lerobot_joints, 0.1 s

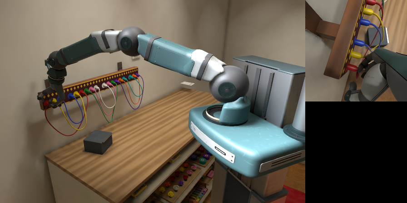R joints 46 65 46 50 129, 616 -532 1117, 76 -14 -63, -64 -24 -73, 16, tips 17 25 107, 17 69 108, 6 44 74. Torso joints 817. Base. Camera 535 530 1506, -36 -86 -37, -92 39 0
{"j1.pos": 46.1, "j2.pos": 64.6, "j3.pos": 46.3, "j4.pos": 49.8, "j5.pos": 129.4, "grip.pos": 17, "thumb_x.pos": 17.2, "thumb_y.pos": 25.1, "thumb_z.pos": 106.5, "index_x.pos": 16.9, "index_y.pos": 69.2, "index_z.pos": 107.7, "middle_x.pos": 6.3, "middle_y.pos": 43.6, "middle_z.pos": 74.0, "t1.pos": 816.6, "forward.pos": 0.0, "left.pos": 0.0, "turn_left.pos": 0.0}

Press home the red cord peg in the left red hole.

{"j1.pos": 46.1, "j2.pos": 67.2, "j3.pos": 41.3, "j4.pos": 51.0, "j5.pos": 128.4, "grip.pos": 1, "thumb_x.pos": 17.4, "thumb_y.pos": 25.3, "thumb_z.pos": 106.4, "index_x.pos": 18.8, "index_y.pos": 58.9, "index_z.pos": 105.9, "middle_x.pos": 6.2, "middle_y.pos": 43.6, "middle_z.pos": 73.9, "t1.pos": 816.8, "forward.pos": -0.1, "left.pos": 0.0, "turn_left.pos": 0.0}
